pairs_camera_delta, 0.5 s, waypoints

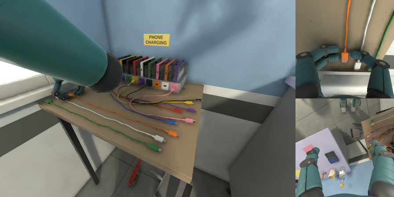R 245 -176 -83, 0 86 52, -70 -37 62, 126, tips 0 -75 146, 12 74 147, -12 74 147. L -348 -10 505, -5 84 54, -46 46 -76, 25, tips 0 22 129, 12 -21 131, -12 -21 131. Base. Head 46 31. Camera 254, 0 -86 -52

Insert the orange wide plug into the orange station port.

R: position x=+0 y=+0 z=+0 | L: position x=-1 y=+3 z=+2 rotation rx=+0.0 ry=-0.1 rz=+0.1 grip=-1 thumb thumb_x=+0 thumb_y=+0 thumb_z=+0 index index_x=+0 index_y=+1 index_z=+1 middle middle_x=+0 middle_y=+0 middle_z=+0 | head pan=-0.1 tilt=-0.1
